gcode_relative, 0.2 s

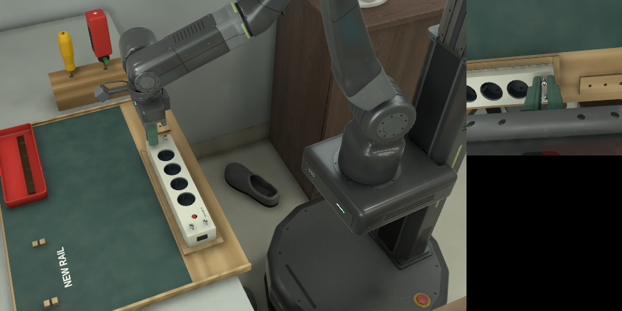R 546 -171 73, 0 0 -100, -8 -100 0, 8. Camera 789 701 910, -32 -63 -71, -89 45 0

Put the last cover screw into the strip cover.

G91 G1 X-0.6 Y0.2 Z-2.0 A0.0 B0.0 C0.0 S0.0
